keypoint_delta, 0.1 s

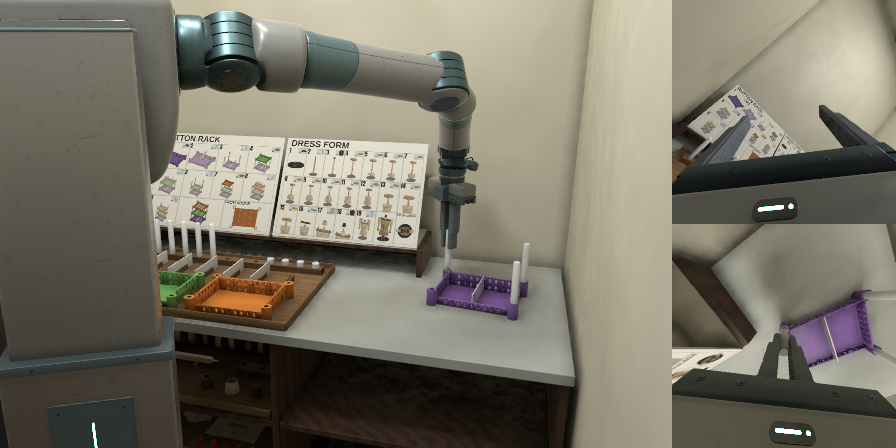R 294 509 1539, 0 100 0, 55 0 -84, 15. L -585 277 1451, 37 -37 85, 38 -78 -50, 128. Base. Camera 624, 0 28 96, 100 0 0

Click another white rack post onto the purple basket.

R500515500508499488491499513 L500500500 B500500500
